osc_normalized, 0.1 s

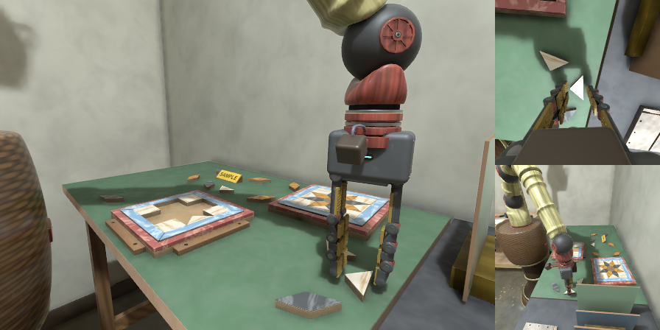R 526 -437 856, 0 0 -100, 27 -96 0, 41. Camera 206 -588 1059, 62 76 -20, 77 -63 0

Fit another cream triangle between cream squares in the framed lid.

[0.000, 0.000, -0.026, 0.000, 0.000, 0.000, 0.65]
